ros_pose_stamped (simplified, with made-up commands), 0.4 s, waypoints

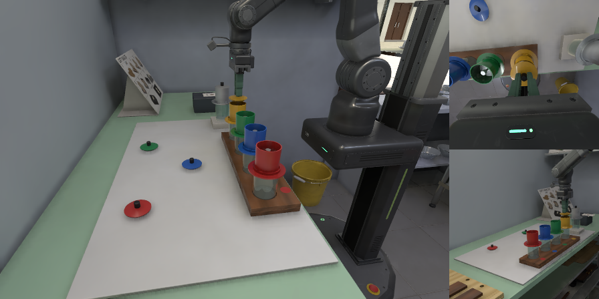R 439 -84 201, 0 0 -100, 0 -100 0, 12. Base. Camera 620 716 409, -15 -87 -46, -99 16 1
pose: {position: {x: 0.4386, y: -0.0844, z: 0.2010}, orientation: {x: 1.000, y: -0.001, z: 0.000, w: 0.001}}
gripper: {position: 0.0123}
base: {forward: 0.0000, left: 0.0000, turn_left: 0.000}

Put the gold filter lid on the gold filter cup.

pose: {position: {x: 0.4386, y: -0.0844, z: 0.1930}, orientation: {x: 1.000, y: 0.001, z: 0.001, w: -0.001}}
gripper: {position: 0.0025}
